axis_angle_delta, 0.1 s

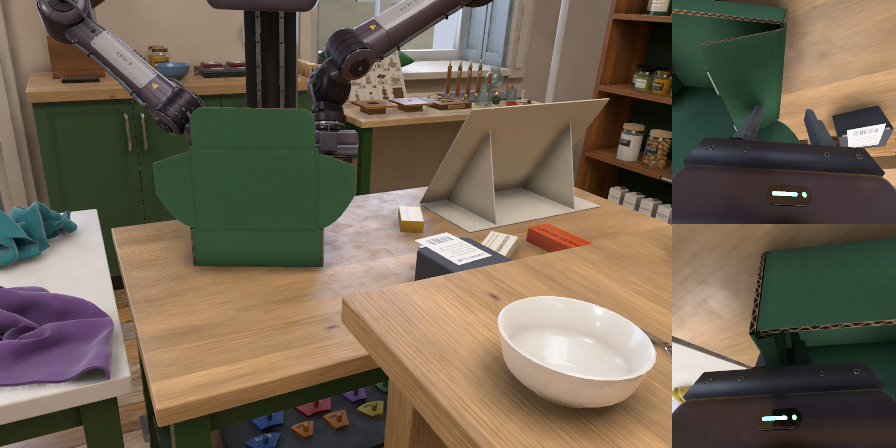R 423 -84 24, 49 1 -87, -3 100 0, 20. L 413 157 123, 40 1 -92, -2 100 0, 60. Base. Camera 1432 162 484, -92 1 -38, 0 100 3

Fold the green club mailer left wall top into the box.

right position: 0.1 -0.2 -1.0; rotation: -0.12 -0.99 -0.10 1.5
left position: 0.4 -1.9 -2.6; rotation: -0.08 -1.00 0.00 4.1; gripper: 4.6
base: 0.0 0.0 0.0
